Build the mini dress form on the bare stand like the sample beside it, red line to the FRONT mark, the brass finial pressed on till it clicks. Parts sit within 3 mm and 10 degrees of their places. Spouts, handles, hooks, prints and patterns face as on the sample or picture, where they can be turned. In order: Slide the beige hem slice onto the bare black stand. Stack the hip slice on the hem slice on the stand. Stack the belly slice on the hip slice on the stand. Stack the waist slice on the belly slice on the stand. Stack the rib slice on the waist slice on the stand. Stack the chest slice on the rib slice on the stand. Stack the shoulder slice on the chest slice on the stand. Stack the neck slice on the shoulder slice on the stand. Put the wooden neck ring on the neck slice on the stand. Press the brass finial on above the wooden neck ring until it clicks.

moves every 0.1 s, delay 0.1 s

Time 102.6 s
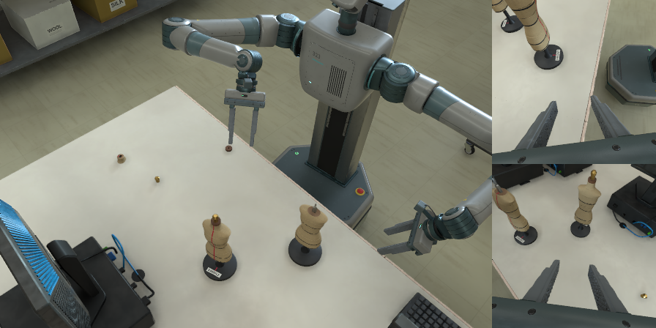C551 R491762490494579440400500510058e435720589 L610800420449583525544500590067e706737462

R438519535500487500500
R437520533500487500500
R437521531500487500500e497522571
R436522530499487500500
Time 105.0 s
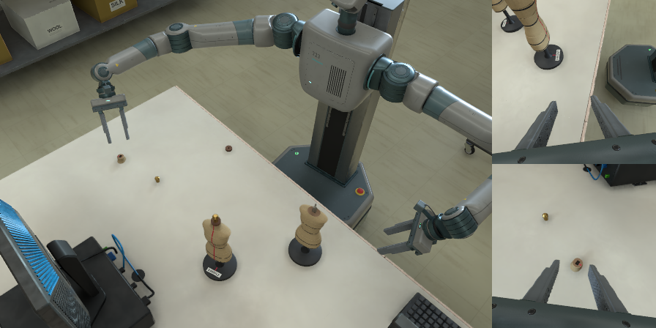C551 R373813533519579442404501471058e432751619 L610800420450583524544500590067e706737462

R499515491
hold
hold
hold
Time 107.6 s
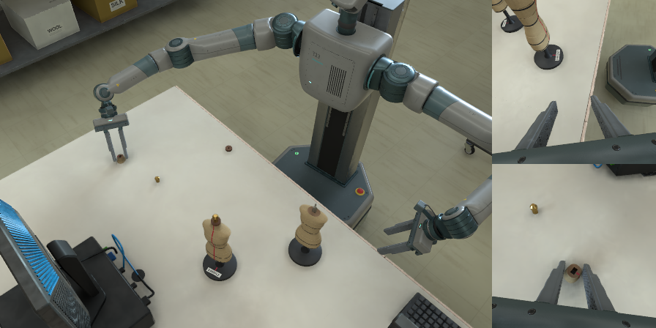C551 R375825524519579442405500470032e433758609 L610800420450583524544500590067e706737462

R501497501
R501487501
R502476500
R510464497500503500500e497479524
R522459494500506500500e497477539
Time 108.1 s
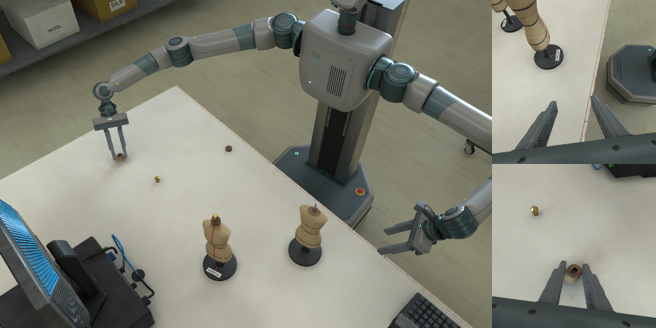C551 R376820523518579442405500470032e432755612 L610800420450583524544500590067e706737462

R533463491500511500500
R541473489499515500500
R547481487499519500500
R552485485499521499500
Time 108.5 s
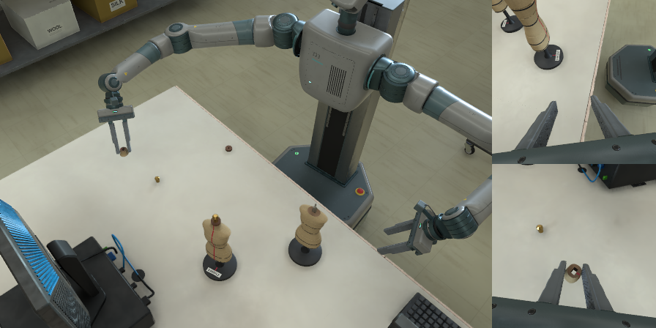C551 R385811521510580441402499482032e432748628 L610800420449583524544500590067e706737462

R555485484499522499500
R556485484499522499500
R556484484499523499500
R556485485499523499500
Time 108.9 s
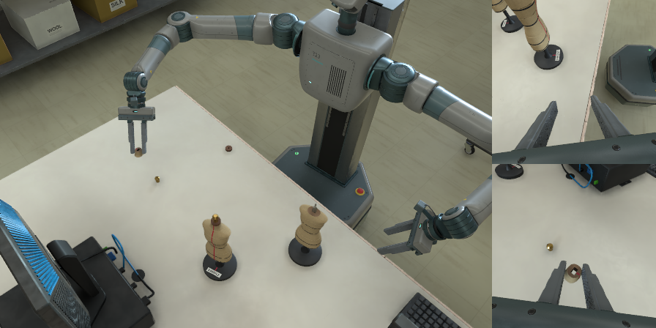C551 R402806516495580440400499507032e433744637 L610800420450583524544500590067e705737462

R554485485499522499500
R551486486499521499500
R543487488499516499500
R534490491499511500500
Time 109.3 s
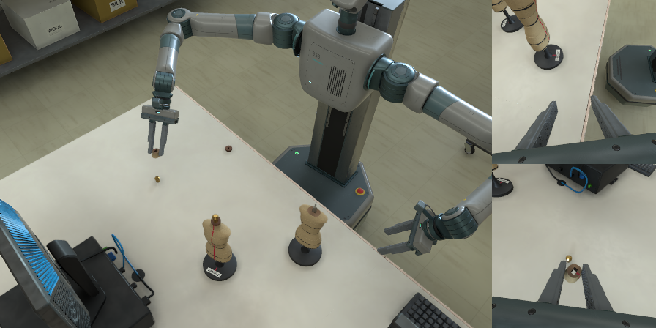C551 R419802511481580442405500530032e433742634 L610800420450583524544500590067e705737462

R523493494e498498487
Re499498492
Le499500499
Re500500497
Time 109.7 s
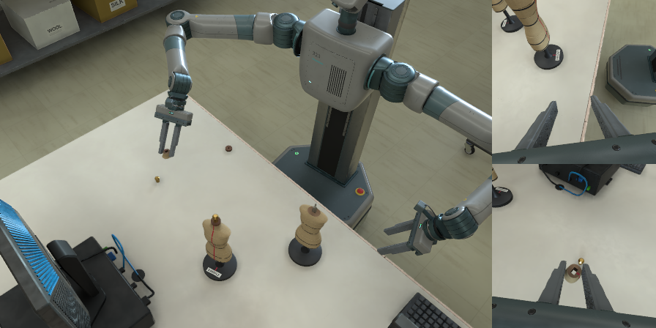C551 R426800509477579443407500537032e432742632 L610800420450583524544500590067e705736462

Le499503499
Re499496499
Le499503499
Re500499498
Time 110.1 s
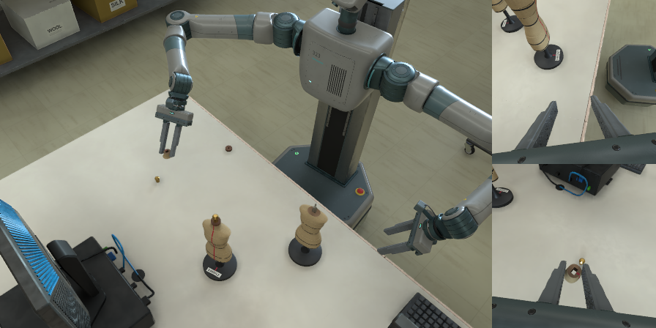C551 R426800509477579443407500537032e432742632 L610800420450583524544500590067e706738462

hold
hold
hold
hold
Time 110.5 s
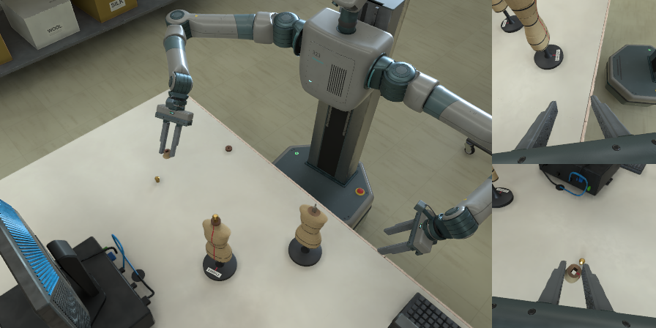C551 R426800509477579443407500537032e432742632 L610800420450583524544500590067e705736462

B500501500
B499508500
B496519500
R502498500500501500500 B493531500
